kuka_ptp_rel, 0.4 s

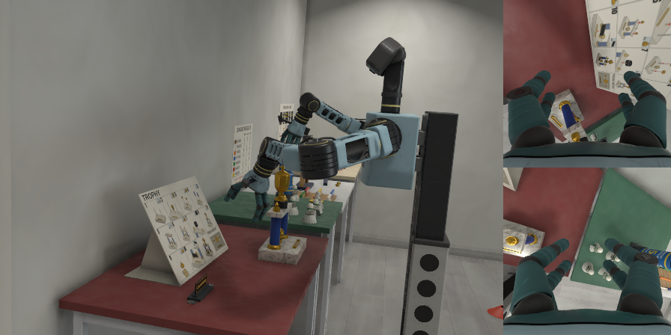R joints 49 76 -28 125 74 -99 107, 455 -345 364, 41 -11 -91, 33 -91 25, 48, tips 19 -32 131, 19 32 131, -19 33 131, -19 -33 131. L joints 71 62 -80 124 -119 69 50, 478 176 222, 41 -17 -90, 87 -22 44, 101, tips 19 59 131, 19 -59 131, -19 -59 131, -19 59 131. Torso joints 730. Base. Camera 57 1757 587, 25 -96 -14, -96 -26 6

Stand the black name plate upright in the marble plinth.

R: PTP_REL {A1 0.05, A2 -0.04, A3 0.01, A4 -0.02, A5 0.01, A6 -0.07, A7 -0.01}
R: GRIP(48.7)
L: PTP_REL {A1 -6.81, A2 5.06, A3 -0.31, A4 -8.31, A5 -2.30, A6 -7.66, A7 29.26}
L: GRIP(101.6)
